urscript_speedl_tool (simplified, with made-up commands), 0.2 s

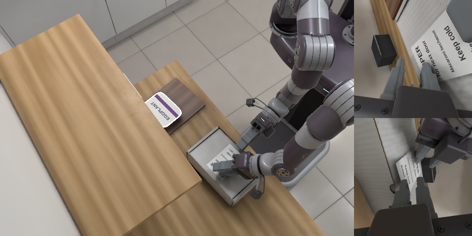R 165 1078 416, -70 34 -62, -25 -94 -23, 14. L 87 1081 335, -80 59 11, 58 80 -15, 29. Base. Camera 1194, -5 90 44, 100 5 0

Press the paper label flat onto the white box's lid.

right: speedl(in_tool([-0.074, 0.005, -0.082, 0.01, 0.18, -0.07]), a=5)
right: rq_move(152)
left: speedl(in_tool([0.009, -0.046, -0.015, 0.01, -0.01, 0.02]), a=5)
left: rq_move(174)
set_base([0.000, 0.000, 0.00])
